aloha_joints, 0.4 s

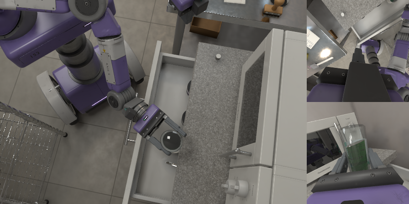R joints -59 108 -56 87 44 -64 -139, 630 91 231, 96 24 16, 27 -95 -18, 60. L joints 10 8 0 113 -23 59 3, 377 295 371, 0 0 -100, 0 -100 0, 0. Torso joints 281. Camera 675 -11 1040, -22 14 -97, 56 83 0
[0.167, 0.134, 0.001, 1.967, -0.408, 1.021, 0.046, 0.00, -1.037, 1.891, -0.974, 1.511, 0.770, -1.117, -2.434, 0.64, 0.281]

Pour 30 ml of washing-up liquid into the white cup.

[0.168, 0.133, 0.001, 1.968, -0.408, 1.021, 0.046, 0.00, -1.038, 1.890, -0.975, 1.512, 0.770, -1.117, -2.433, 0.53, 0.281]
